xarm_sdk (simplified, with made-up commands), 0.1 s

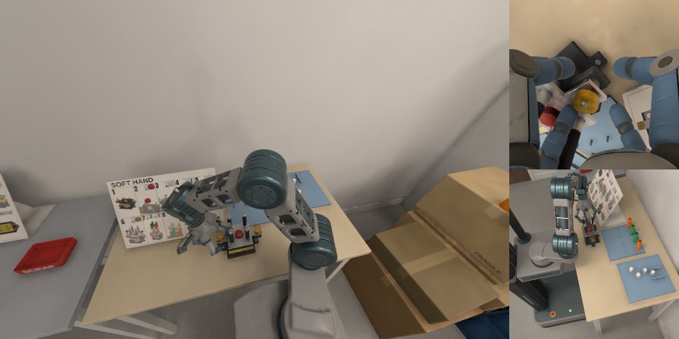R 364 242 95, 2 -27 -96, 99 12 -2, 63, tips 0 -41 157, 41 0 157, 0 41 157, -42 0 157. Base. Camera 23 151 748, 74 -13 -67, -17 -99 0
arm.set_servo_cartesian([363.8, 241.5, 95.4, -179.1, 16.0, 97.1])
arm.set_gripper_position(332)
arm.move_thumb(0.0, -41.2, 156.9)
arm.move_index(41.5, 0.0, 157.0)
arm.move_middle(0.0, 40.5, 157.3)
arm.move_ring(-41.6, 0.0, 157.0)
base.move(0.0, 0.0, 0.0)

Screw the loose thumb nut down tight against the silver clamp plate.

arm.set_servo_cartesian([363.3, 235.3, 102.7, -179.1, 8.0, 100.1])
arm.set_gripper_position(294)
arm.move_thumb(0.0, -37.7, 156.9)
arm.move_index(37.6, 0.0, 157.0)
arm.move_middle(0.0, 35.7, 157.3)
arm.move_ring(-37.7, 0.0, 157.0)
